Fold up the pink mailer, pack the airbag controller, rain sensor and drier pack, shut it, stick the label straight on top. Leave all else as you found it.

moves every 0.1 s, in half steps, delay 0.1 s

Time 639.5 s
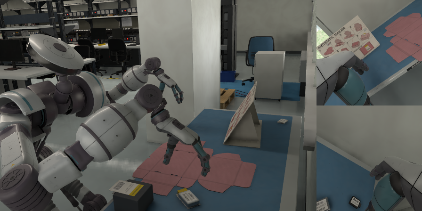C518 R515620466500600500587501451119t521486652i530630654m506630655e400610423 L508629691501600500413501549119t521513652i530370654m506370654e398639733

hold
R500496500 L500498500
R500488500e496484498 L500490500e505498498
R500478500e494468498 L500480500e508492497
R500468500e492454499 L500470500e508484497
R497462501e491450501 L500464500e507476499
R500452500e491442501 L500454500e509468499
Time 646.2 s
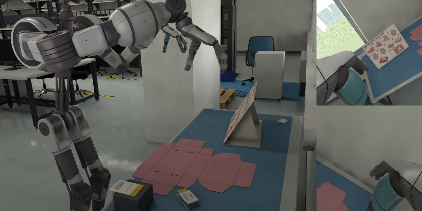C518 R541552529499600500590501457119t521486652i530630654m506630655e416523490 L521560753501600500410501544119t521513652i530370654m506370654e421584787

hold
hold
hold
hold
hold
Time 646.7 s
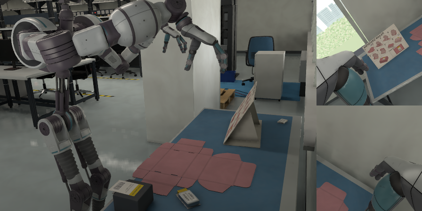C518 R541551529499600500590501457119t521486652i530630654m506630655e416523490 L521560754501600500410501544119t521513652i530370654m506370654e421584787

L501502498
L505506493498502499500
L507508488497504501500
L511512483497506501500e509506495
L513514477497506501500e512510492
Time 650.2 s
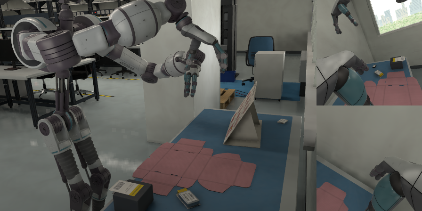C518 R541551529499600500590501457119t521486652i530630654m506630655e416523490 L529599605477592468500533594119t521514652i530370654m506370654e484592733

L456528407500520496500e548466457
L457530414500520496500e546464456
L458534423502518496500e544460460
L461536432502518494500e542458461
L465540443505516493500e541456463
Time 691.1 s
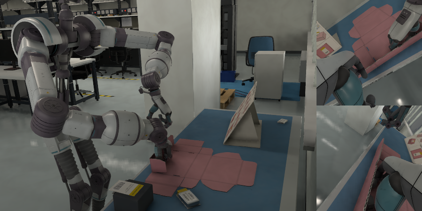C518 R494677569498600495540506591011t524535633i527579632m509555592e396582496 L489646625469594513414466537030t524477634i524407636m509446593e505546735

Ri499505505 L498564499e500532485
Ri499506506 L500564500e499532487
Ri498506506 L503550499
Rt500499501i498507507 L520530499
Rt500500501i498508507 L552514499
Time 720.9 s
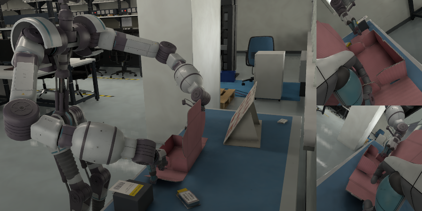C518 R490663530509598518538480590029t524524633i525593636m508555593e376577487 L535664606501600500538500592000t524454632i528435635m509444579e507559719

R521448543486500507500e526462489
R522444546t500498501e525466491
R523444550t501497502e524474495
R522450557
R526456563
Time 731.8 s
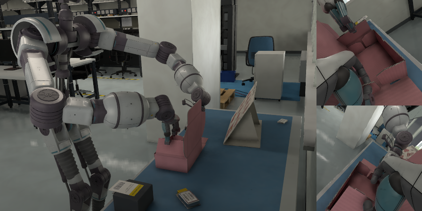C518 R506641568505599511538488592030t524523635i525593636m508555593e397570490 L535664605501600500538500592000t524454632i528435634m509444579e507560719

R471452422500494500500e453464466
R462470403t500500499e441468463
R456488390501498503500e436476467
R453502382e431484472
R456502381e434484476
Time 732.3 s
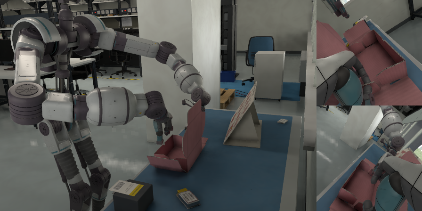C518 R496633544505599511535488593030t525524634i525593636m508555593e382563482 L535664605501600500538500592000t524454632i528435634m509444579e507560719

R457510383e439486480
R458522390e448492485
R467524407e461494491
R476520432
R488512465
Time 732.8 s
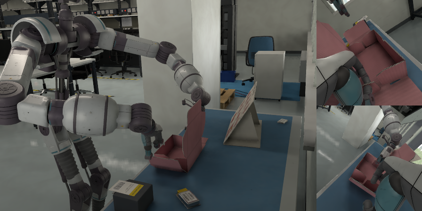C518 R485637519505599512535487593030t525524634i525593636m508555593e370561479 L535664605501600500538500592000t524454632i528435634m509444579e507560719

hold
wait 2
R503504499
hold
hold
R503504499
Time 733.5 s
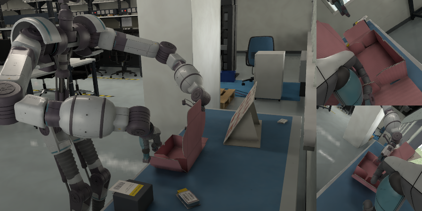C518 R485637518504599511535488593030t525524634i525593636m508555593e369561479 L535664605501600500538500592000t524454632i528435634m509444579e507560719

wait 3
Rt499499502i499501502
Rt500494509i498509510
Rt501481518i497522517
Rt502471517i498530514
Rt499471509i500524506
Rt497482501i501510500
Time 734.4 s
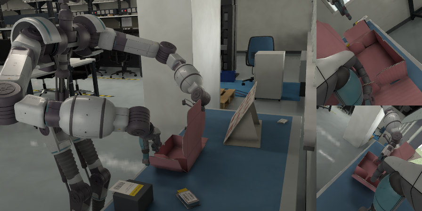C518 R485637518504599511535488593068t526500653i521622654m508555593e369561479 L535664605501600500538500592000t524454632i528435634m509444579e507560719

Rt496493499i500504499
Rt498496499
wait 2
R503510499t499503501i500497501
R503516497503500499500t500507502i500494502
R502522496504498500500t500510501i500491501
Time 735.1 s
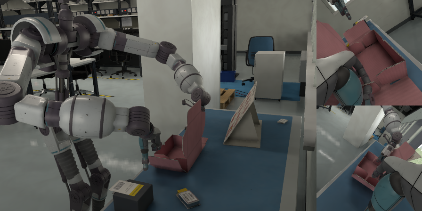C518 R485638518504599511535488593084t522487652i521628653m508555593e369562479 L535664605501600500538500592000t524454632i528435634m509444579e507560719

R502522496504498500500t500511501i500490501
R501522498504498500500t500511500i500490500
R503520499503498497500t499510500i500490500
R502520496503498497500t500510500i500489500
R502522496t500510500i500489500
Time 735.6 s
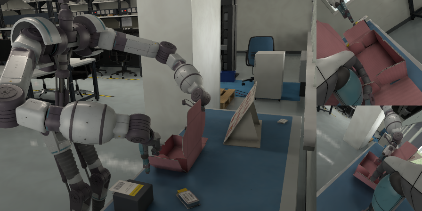C518 R484643518506599515533484593058t521504654i522611655m508555593e370565480 L535664605501600500538500592000t524454632i528435634m509444579e507560719

R502522496504498500500t500510500i500489500
R503520499t500509500i500490500
R501520498504498500500t500508500i500495500
R501522498t500502500i500496500
R501522498504498500500t500502500
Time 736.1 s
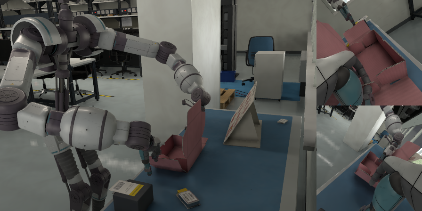C518 R484647517507598518532480593038t522518654i522598655m508555593e370568481 L535664605501600500538500592000t524454632i528435634m509444579e507560719

R502520496t500500499i500497500
R502520496503498499500t500508499i501491499m501500497e504504502
R501520498503498499500t500502500i499500500m501500500
R501520498504498500500
R503518499504500500500i499504500
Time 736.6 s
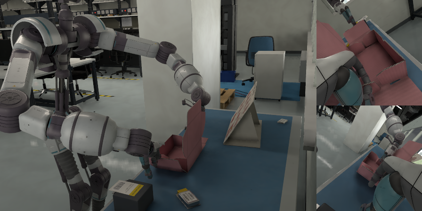C518 R484652517507597521530478593031t522522653i522593655m509554592e371570482 L535664605501600500538500592000t524454632i528435634m509444579e507560719

R511510515503500499500
R518496535
R523484550
R525478555
R531474568505500498500i500501500e522500505
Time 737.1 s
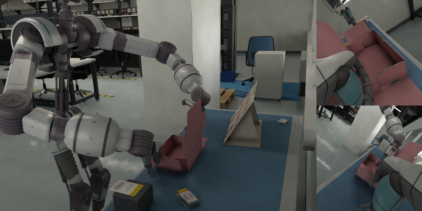C518 R487651524508597523530476592034t522520654i521595654m509554593e374572483 L535664605501600500538500592000t524454632i528435634m509444579e507560719

R537476584512500496500e528508511
R543490595515500495500e535524521
R544512600515500495500e538540528
R540528592512500496500e538544533
R535534579512500498500e537542532
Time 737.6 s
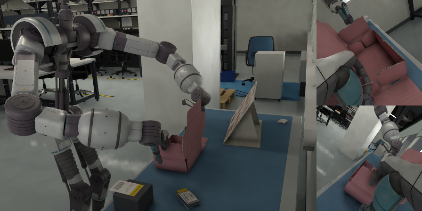C518 R496648546511594532529466590034t522520654i521595654m509554593e382578489 L535664605501600500538500592000t524454632i528435634m509444579e507560719

R530536564508500497500e531536530
R525540555503500499500i500504501
R519540544485500505500i499506501
R515538532465500512500t500502500i500500501
R511532522451500515500t500506500i500495500
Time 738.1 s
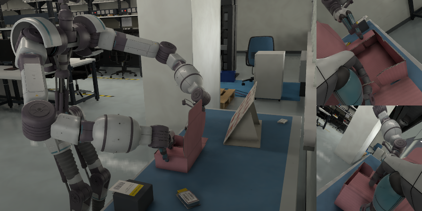C518 R502657561509595530529468590035t522520654i521597655m509554593e392581494 L535664605501600500538500592000t524454632i528435634m509444579e507560719

R507530514448500516500e562438495
R504528506454502514500t500501500i500498500
R504526502461500512500t500506499i500495499m500500499
R503524499470500510500m500500497
R502518494477500508500t500506499i501494499
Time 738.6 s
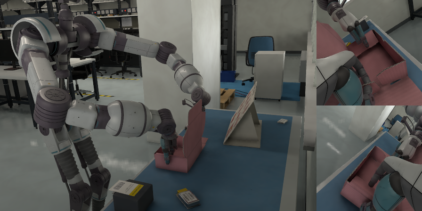C518 R502663562498600493530507595027t522525653i522590654m509554592e405570494 L535664605501600500538500592000t524454632i528435634m509444579e507560719

R501512492483500504500t500505499m500500497
R502510494488500504500t500504499i500497500
R502508494490500503500t500503500i500497500
R501508492
R499508491497500501500t500503500i500497500
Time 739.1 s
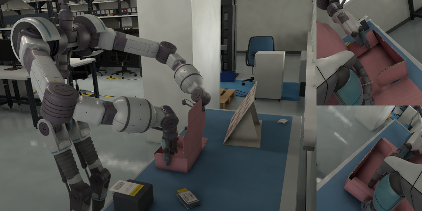C518 R502665560494598481530520593019t522531652i523586654m509554589e408568495 L535664605501600500538500592000t524454632i528435634m509444579e507560719

R500508489i501496500
R501506492503500499500t500503500
R501504492507500499500i501496500
Rt500502500i500495500m500500499
R502502494t500502500i500495499
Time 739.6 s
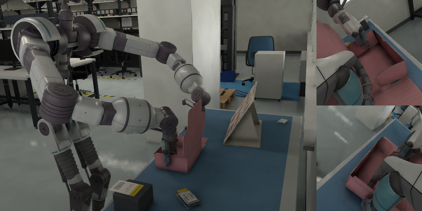C518 R502666559495598482530518594015t522534652i523585654m509554589e407569495 L535664605501600500538500592000t524454632i528435634m509444579e507560719

Rt499503500i500494499
R503502499t500503500 L503502499500500500500
Ri501495499
Rt500502499i501495499
Rt500504499i501495499
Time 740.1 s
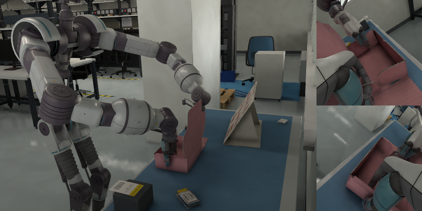C518 R502666559495598483530517594011t522537653i523581654m509554588e406569494 L535664605501600499538500592000t524454633i528435635m509444579e507560720

Rt500505499i501494499
Rt500506499i501494499m500500499
Rt500507499i501493499
Rt500509498i500493499m500500498
R496502498507500499500t500510497i500492498 L497514503502500501500
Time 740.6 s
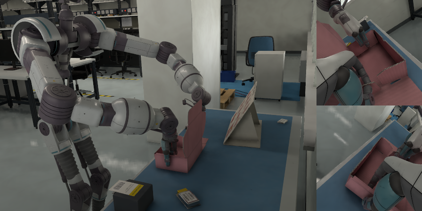C518 R502666558495599484530517594008t522538653i524577654m509554587e406569494 L535664605501600499538501592000t524453633i528435635m509444579e507560719

R493500495519500497500t500511497i501492498 L496528505
R491498490522500494500t500512497i501492498m500500499 L493532506504502502500
R493502491517500494500i501492498
R499502493510500496500t501514496i501491497m500499498
Rt501516495i501490497
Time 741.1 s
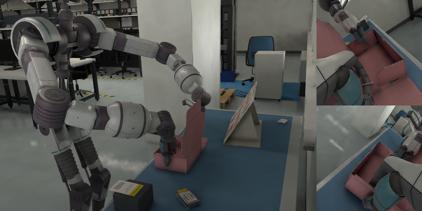C518 R501665558499600495530505595005t522539653i524573653m509556586e400572493 L535664605500600500539500592000t524454632i528435634m509444579e507560719

Rt501518495m500499498
Rt501519494i501491497
Rm500499498
Rt502519494i502491497
Rt502518494m500498498
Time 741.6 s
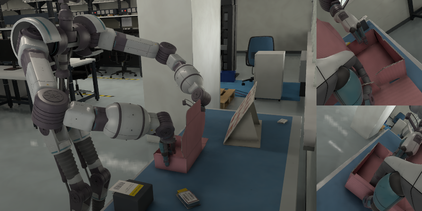C518 R500665558499600496530504595002t522541652i525570653m509557584e400572493 L535665605500600500538500592000t524454631i528435634m509444579e507560719

R503502499507502499500t502519494i502490497m500499498
R504506500510502497500t502517495i501493498
R503512499509500499500t501515496i500497499m500499498
R502520501t501513496i500499499m500499498 L498526504
R503526503t501511496i500500499m500499498
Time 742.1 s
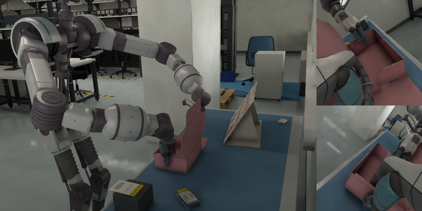C518 R501666557500600499530501595000t523542652i525568653m509557580e399574493 L535665605500600500538500592000t524454631i528435634m509444579e507561719

R503530503t500510497i500497499
R502532501t500510497
R502530501i500497499
R501530498t499511497i500498499
hold
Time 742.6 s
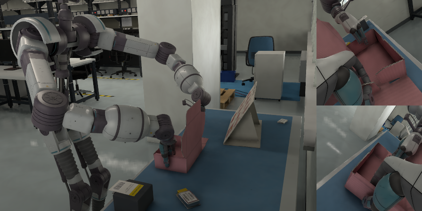C518 R501667558500600499530501595003t523539653i525567652m509557576e400575494 L535665606500600500538500592000t524454631i528435634m509444579e507561718

Ri500499500
hold
Ri500499500
hold
Rt499511497
R501532498
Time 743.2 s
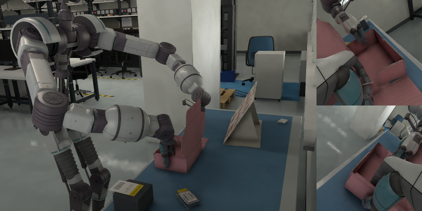C518 R501667558500600498530502595003t523539653i525567652m509557576e400575494 L535665606500600500539500592000t524454631i528435634m509444579e507561718

R501538498
R502540496m500499503
R500540496
hold
hold
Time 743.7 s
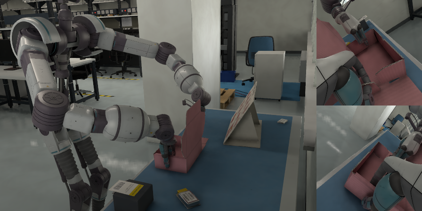C518 R501667558501600497530502595004t523537653i525567652m509556574e400575494 L535665606500600500539500592000t524454631i528435634m509444579e507561718

hold
R500542496
R500544496
R498546495
R499544493
Re497518507
